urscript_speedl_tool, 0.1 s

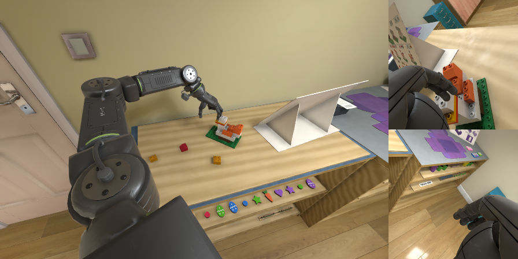R 569 233 -110, 0 100 0, 82 0 58, 81, tips 13 -10 103, 18 89 104, 3 90 105, -11 90 102, -24 88 86. L 67 415 546, 3 100 -1, -99 3 14, 63, tips 13 -1 104, 20 -77 105, 6 -77 105, -9 -34 56, -18 -33 50. Base. Head 55 42. Camera 570, 0 67 74, 100 0 0

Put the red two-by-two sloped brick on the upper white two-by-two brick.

speedl(in_tool([0.000, 0.000, 0.000, 0.00, 0.00, 0.00]), a=5) # right
rq_move(0) # right
set_thumb([0.000, 0.000, 0.000]) # right
set_index([0.000, 0.000, 0.000]) # right
set_middle([0.000, 0.000, 0.000]) # right
set_ring([0.000, 0.000, 0.000]) # right
set_little([0.000, 0.000, 0.000]) # right
speedl(in_tool([0.145, 0.101, 0.077, 0.10, -0.15, 1.25]), a=5) # left
rq_move(55) # left
set_thumb([0.000, 0.000, 0.000]) # left
set_index([0.000, 0.000, 0.000]) # left
set_middle([0.000, 0.000, 0.000]) # left
set_ring([0.000, 0.000, 0.000]) # left
set_little([0.000, 0.000, 0.000]) # left
set_base([0.000, 0.000, 0.00])
set_head([0.00, 0.00])
